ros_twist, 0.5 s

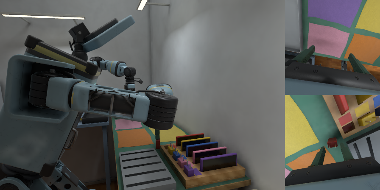R 460 -41 870, 0 1 -100, -25 -97 -1, 48. L 387 373 983, 0 0 -100, 0 -100 0, 110. Base. Camera 242 -774 1176, 20 97 -13, 98 -20 -3

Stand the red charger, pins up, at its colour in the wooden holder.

right_twist: {linear: {x: 0.000, y: 0.001, z: -0.046}, angular: {x: 0.00, y: 0.00, z: 0.00}}
right_gripper: {position: 0.048}
left_twist: {linear: {x: 0.000, y: 0.000, z: 0.000}, angular: {x: 0.00, y: 0.00, z: 0.00}}
left_gripper: {position: 0.110}
cmd_vel: {linear: {x: 0.000, y: 0.000}, angular: {z: 0.000}}
